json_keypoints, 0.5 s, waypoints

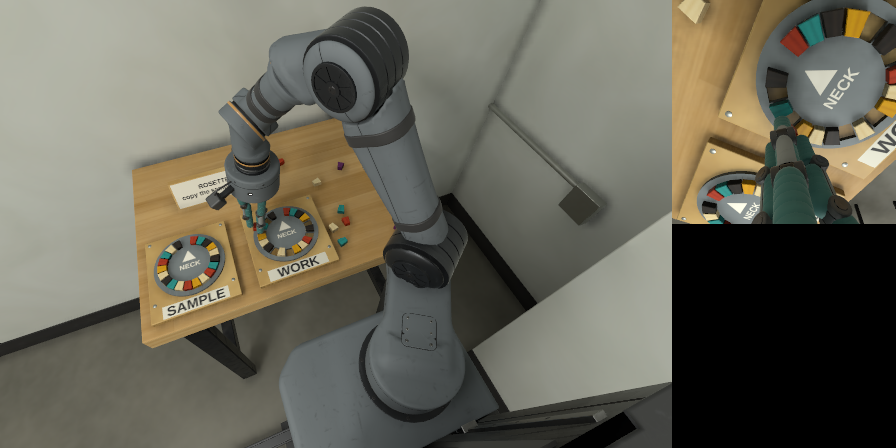R 472 157 56, 5 15 -99, -34 -93 -16, 17. Base. Head -22 56. Camera 7 142 682, 52 -21 -83, -37 -93 0
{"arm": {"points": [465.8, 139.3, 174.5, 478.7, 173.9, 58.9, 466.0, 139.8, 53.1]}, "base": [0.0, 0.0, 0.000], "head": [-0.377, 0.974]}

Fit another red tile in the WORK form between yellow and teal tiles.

{"arm": {"points": [464.3, 138.8, 166.4, 476.3, 170.9, 50.4, 465.6, 141.9, 45.4]}, "base": [0.0, 0.1, 0.000], "head": [-0.375, 0.971]}
